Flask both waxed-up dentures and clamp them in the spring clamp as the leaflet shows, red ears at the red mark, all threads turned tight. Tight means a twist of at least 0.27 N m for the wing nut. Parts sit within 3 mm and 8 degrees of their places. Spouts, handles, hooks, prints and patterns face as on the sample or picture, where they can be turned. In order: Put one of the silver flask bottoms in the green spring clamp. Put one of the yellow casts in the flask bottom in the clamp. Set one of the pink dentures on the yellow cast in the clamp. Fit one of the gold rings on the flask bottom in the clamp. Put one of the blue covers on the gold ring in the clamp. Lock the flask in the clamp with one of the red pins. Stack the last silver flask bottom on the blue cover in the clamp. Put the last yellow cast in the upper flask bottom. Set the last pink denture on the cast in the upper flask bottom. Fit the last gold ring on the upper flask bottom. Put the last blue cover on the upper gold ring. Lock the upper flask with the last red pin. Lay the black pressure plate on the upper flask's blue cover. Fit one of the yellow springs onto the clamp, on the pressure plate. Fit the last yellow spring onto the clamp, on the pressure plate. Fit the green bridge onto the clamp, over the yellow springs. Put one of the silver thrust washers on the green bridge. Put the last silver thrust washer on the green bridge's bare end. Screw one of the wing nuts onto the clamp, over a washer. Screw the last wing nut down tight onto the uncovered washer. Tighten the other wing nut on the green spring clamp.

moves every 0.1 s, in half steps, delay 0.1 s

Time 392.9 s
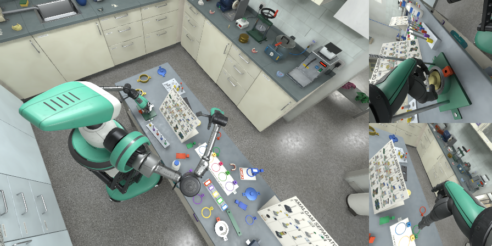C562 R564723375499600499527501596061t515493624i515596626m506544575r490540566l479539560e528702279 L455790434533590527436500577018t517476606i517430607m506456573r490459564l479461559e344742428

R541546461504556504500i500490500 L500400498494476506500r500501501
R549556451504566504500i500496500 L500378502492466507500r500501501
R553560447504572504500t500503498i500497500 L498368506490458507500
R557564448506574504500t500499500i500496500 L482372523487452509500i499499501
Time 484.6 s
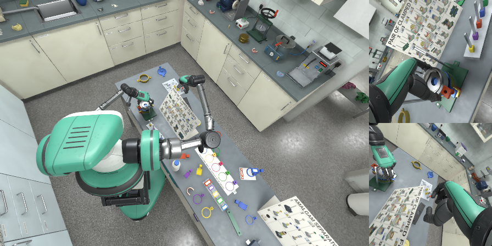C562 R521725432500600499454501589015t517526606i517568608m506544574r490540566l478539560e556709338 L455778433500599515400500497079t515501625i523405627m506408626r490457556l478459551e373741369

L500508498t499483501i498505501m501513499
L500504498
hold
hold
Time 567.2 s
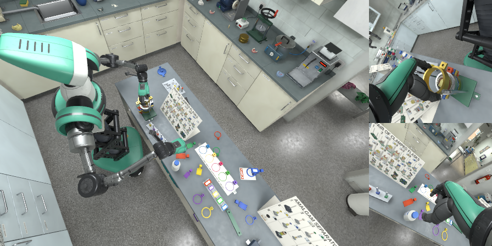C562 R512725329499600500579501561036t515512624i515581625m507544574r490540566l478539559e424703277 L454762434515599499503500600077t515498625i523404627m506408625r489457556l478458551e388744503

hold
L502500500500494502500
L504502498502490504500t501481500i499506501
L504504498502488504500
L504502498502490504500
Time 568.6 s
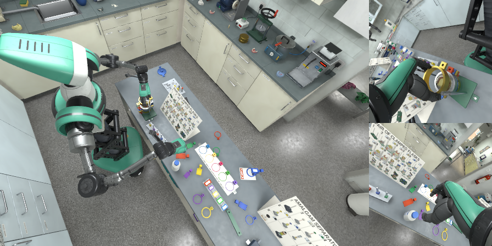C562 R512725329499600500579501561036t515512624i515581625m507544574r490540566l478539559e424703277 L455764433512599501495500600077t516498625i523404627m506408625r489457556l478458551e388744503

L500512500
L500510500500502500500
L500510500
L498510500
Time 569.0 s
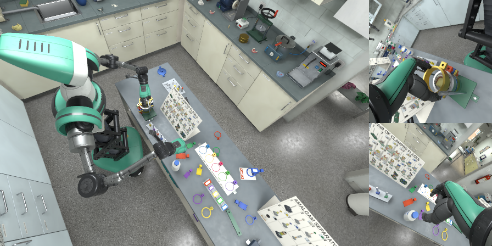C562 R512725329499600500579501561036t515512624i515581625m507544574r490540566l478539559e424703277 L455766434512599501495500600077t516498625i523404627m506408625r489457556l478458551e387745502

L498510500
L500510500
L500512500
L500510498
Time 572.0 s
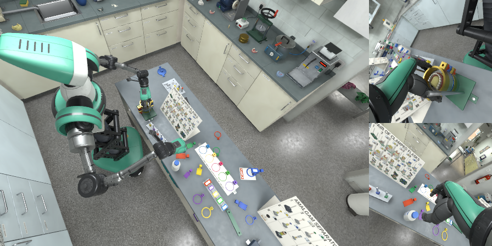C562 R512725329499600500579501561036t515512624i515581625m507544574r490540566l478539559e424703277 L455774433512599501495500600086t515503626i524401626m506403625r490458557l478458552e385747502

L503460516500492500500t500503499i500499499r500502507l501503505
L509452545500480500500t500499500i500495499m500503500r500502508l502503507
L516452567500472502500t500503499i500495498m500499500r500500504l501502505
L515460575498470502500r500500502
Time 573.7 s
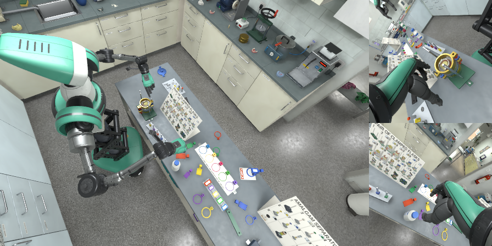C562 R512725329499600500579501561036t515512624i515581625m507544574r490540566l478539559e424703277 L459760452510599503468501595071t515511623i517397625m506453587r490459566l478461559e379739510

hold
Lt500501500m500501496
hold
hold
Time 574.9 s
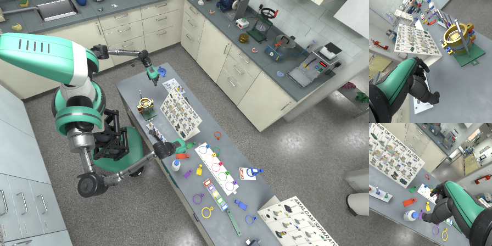C562 R512725329499600500579501561036t515512624i515581625m507544574r490540566l478539559e424703277 L465770482506600503436501577038t516491619i515420612m506457574r490459566l478461559e369735514

L528542630498454504500t501490491i501503498
L528542630498454502500t500496497i501504500
L528544630498454500500t500496499
L528544628498456500500t500496500i500503500
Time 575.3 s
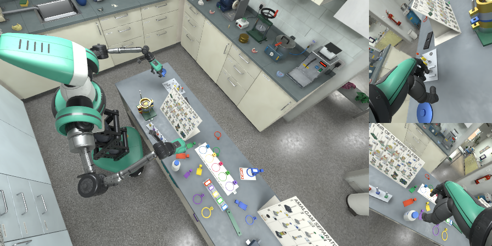C562 R512725329499600500579501561036t515512624i515581625m507544574r490540566l478539559e424703277 L471780513502600502413501549023t517481606i517428608m506457574r490459566l478461559e369735514

L526544624500456502500t500498500i500501500
L525546616500458502500i500503499m500500499r500500499
L522546598500466500500t500501500i500500499m501500500r500501500
L517544573500474498500t500499500i500499500m500500501
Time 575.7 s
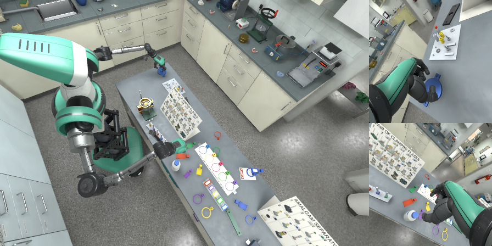C562 R512725329499600500579501561036t515512624i515581625m507544574r490540566l478539559e424703277 L476789535500600500403500525020t517478606i517430607m506457574r490459566l478461559e374737512

L511538541500484500500m500500501
L505530516
L504516502
Lr500499500
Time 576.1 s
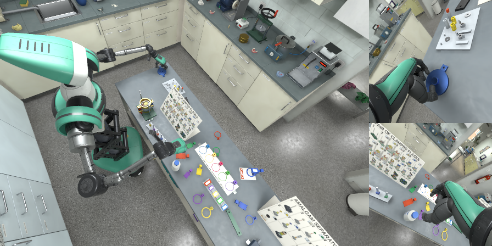C562 R512725329499600500579501561036t515512624i515581625m507544574r490540566l478539559e424703277 L477796543500600500401500515020t517477606i517429608m506457575r490460566l478461559e381738510

hold
hold
L502510496
L502520494
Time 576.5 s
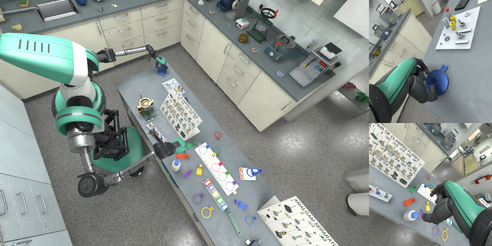C562 R512725329499600500579501561036t515512624i515581625m507544574r490540566l478539559e424703277 L478797542501600500401501515020t517477606i517429608m506457575r490460566l478461559e381739510

L502528496
L502528498
L502524498
L500516500
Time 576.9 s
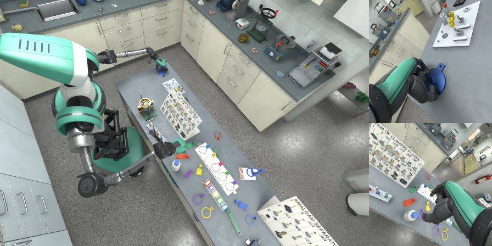C562 R512725329499600500579501561036t515512624i515581625m507544574r490540566l478539559e424703277 L478802542501600500401501515020t517477606i517429608m506457575r490460566l478461559e383740508

L498508502
L500502500
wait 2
Lt501495500i500505501
hold
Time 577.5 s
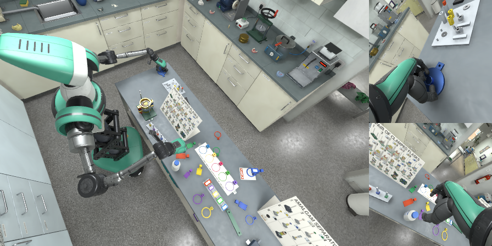C562 R512725329499600500579501561036t515512624i515581625m507544574r490540566l478539559e424703277 L478803542501600500401501515020t517477606i517429607m506457575r490460566l478461559e383741508

hold
Lt500502500i501505500
Li501505500
Li501505500
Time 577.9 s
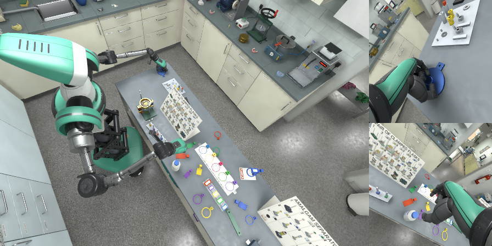C562 R512725329499600500579501561036t515512624i515581625m507544574r490540566l478539559e424703277 L478803542501600500401501515013t517474607i517435608m506457575r490460566l478461559e383741508

Li500505500
Li500505501
hold
Lt500497499i500501499m500500499
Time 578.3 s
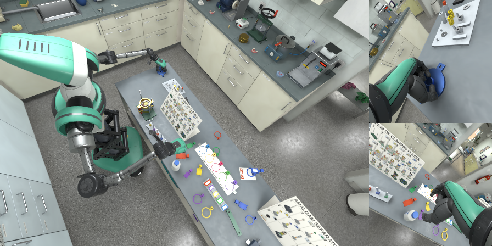C562 R512725329499600500579501561036t515512624i515581625m507544574r490540566l478539559e424703277 L478803542501600500401501515013t517477607i518441608m506457575r490460566l478461559e383741508

Lt500492498i501504497m500500497r500500498l501500498
Lt501489496i502507495r500500497
Li502510495m500500497r500500497l501500497
Lt500492496m500500497r500500497
Lt499493496m500500497r500500497l501500498
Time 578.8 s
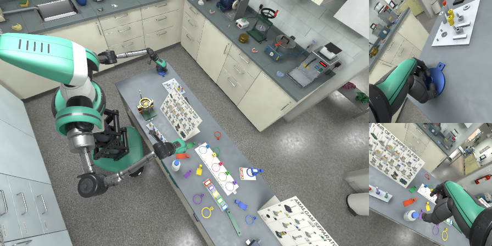C562 R512725329499600500579501561036t515512624i515581625m507544574r490540566l478539559e424703277 L478803542501600500401501515010t518473607i518438608m506457571r490460563l479461557e383741508

Lm500500497r500500497l500500498
hold
L500498500m500500497r500499497l500500498
L500486498
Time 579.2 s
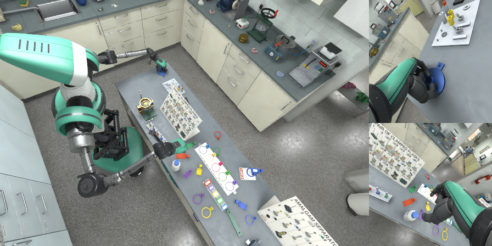C562 R512725329499600500579501561036t515512624i515581625m507544574r490540566l478539559e424703277 L478803542501600500401501515010t518472607i518438609m506456568r490460560l479461554e383741508

L501472488500504500500m500500497r500499497l500499498
L504458472500510498500
L507448452500516498500
L510442435500522500500i502512493m500499498r500499499l500499499
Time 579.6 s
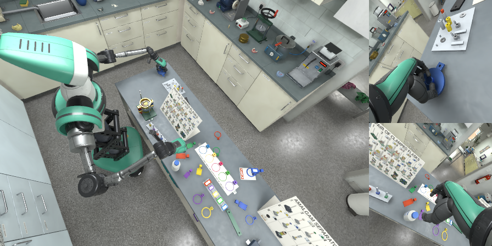C562 R512725329499600500579501561036t515512624i515581625m507544574r490540566l478539559e424703277 L479796536501600500402501522010t518472607i518438609m506456564r490459557l478460552e380740509

L513438421500528500500
L516440411498532500500
L516438407498532500500
L516438407500532500500
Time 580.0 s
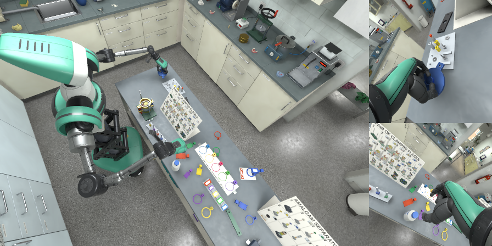C562 R512725329499600500579501561036t515512624i515581625m507544574r490540566l478539559e424703277 L481785521501600500408501539011t518472607i518438609m506455563r490458556l478459551e380739510

L514438405500532500500
L510440402500534502500
L504442400498534502500
L498446400498536500500
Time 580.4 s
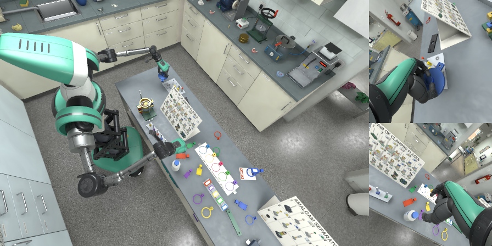C562 R512725329499600500579501561036t515512624i515581625m507544574r490540566l478539559e424703277 L484772499501600500421500562011t518472607i518438609m506455563r490458556l478459551e385738509

L491454397498536500500
L483458397500536500500
L473466396500536500500
L465472398500536500500
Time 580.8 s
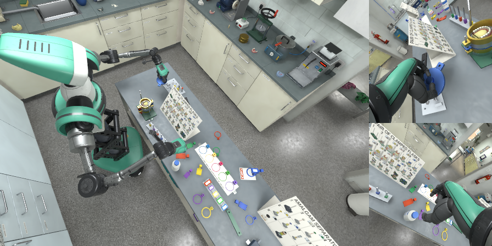C562 R512725329499600500579501561036t515512624i515581625m507544574r490540566l478539559e424703277 L481764480501600500437500578011t518472607i518438609m506455563r490458556l478459551e388738508

L454480399500536500500e504504494
L446486402498534500500
L440494404498534502500t498494496r499499499l500499500
L438498406498534502500
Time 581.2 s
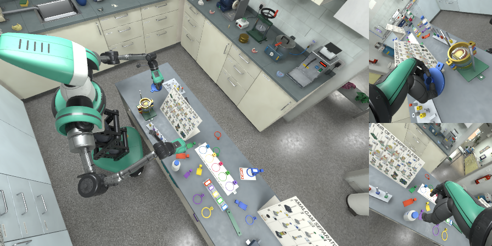C562 R512725329499600500579501561036t515512624i515581625m507544574r490540566l478539559e424703277 L470761457501600500462500592011t518472608i518438609m506455563r490458556l478459551e389740506

L438500408500532500500i503513492
L440504412500530500500
L445510420500528502500
L454514435498524502500
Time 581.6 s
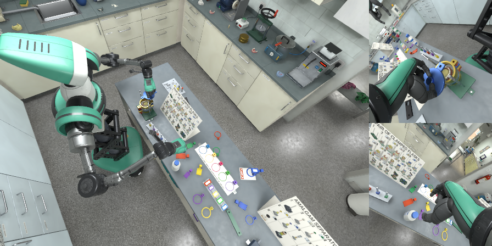C562 R512725329499600500579501561036t515512624i515581625m507544574r490540566l478539559e424703277 L458762439501600500483500599010t517472608i519438609m506455563r489457556l478458551e390743503

L469520456498516502500
L485522477
L494518494500502500500
hold
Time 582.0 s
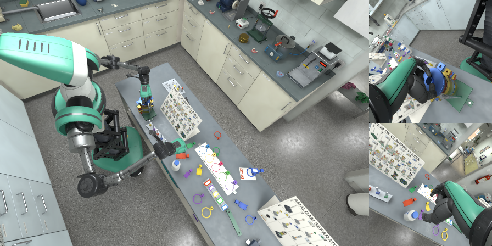C562 R512725329499600500579501561036t515512624i515581625m507544574r490540566l478539559e424703277 L454766432501600499490501600010t517472608i519438609m506455563r489457556l478458551e390745501

hold
hold
L500498500502496496500
L498500502505494492500
L496500502505492490500
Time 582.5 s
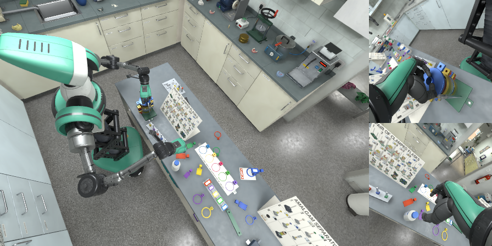C562 R512725329499600500579501561036t515512624i515581625m507544574r490540566l478539559e424703277 L454766433503600501489500599010t517472608i519438609m506455563r489457556l478458551e388746501

L496498502505492490500
L496498502505492490500
L496500502505494492500
L498500500502496496500
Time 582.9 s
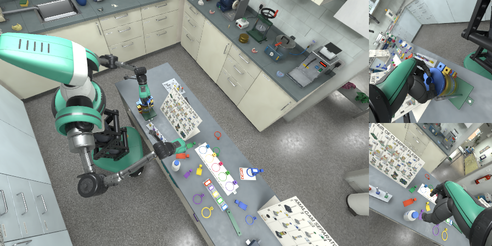C562 R512725329499600500579501561036t515512624i515581625m507544574r490540566l478539559e424703277 L453767433509599504483497599010t517472608i519438609m506455563r489457556l478458551e385745503

hold
hold
hold
L498502500
L498508500
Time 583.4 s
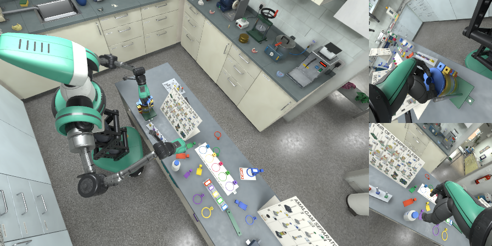C562 R512725329499600500579501561036t515512624i515581625m507544574r490540566l478539559e424703277 L453767433510599505482497598010t517472608i519438609m506455563r489457556l478458551e385745503

L498510500
L500510498
L500510498
L500510498
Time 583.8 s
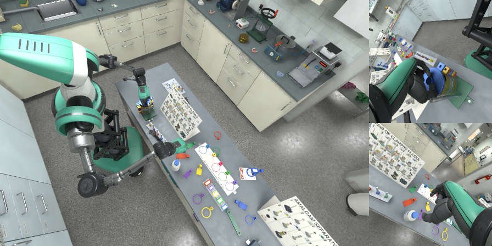C562 R512725329499600500579501561036t515512624i515581625m507544574r490540566l478539559e424703277 L453769433510599505482497598010t517472608i519438609m506455563r489457556l478458551e384746503

L500510500
L500510502t501494496i501512493
L498506502
L498502500
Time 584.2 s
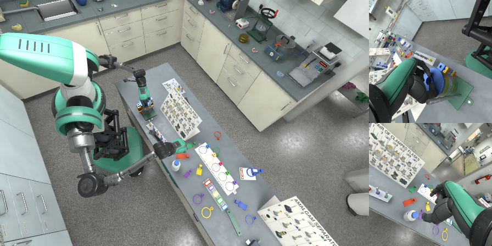C562 R512725329499600500579501561036t515512624i515581625m507544574r490540566l478539559e424703277 L453772433510599505482497598010t517472608i519438609m506455563r489457556l478458551e383746503

hold
L500498500500498500500
hold
hold
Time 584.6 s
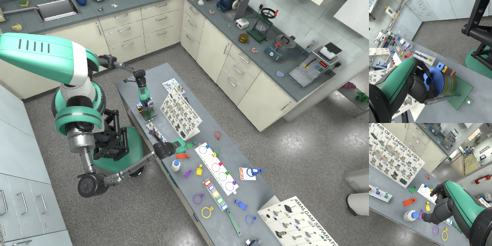C562 R512725329499600500579501561036t515512624i515581625m507544574r490540566l478539559e424703277 L453772433510599505482497598011t517472608i518438609m506455563r489457556l478458551e383746503

L500498500500504500500
L498498500500508500500
hold
hold
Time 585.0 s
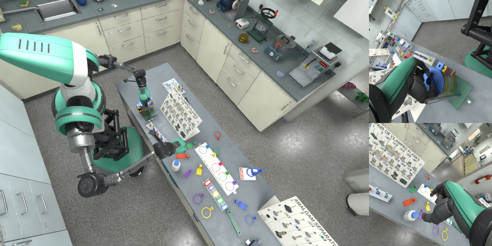C562 R512725329499600500579501561036t515512624i515581625m507544574r490540566l478539559e424703277 L453772433510599505484497599011t518472608i518438609m506455563r489457556l478458551e383746503

Lt499495497i501510495
Lt500498499i501503498
Lt500501500i500499500
Lt500502500
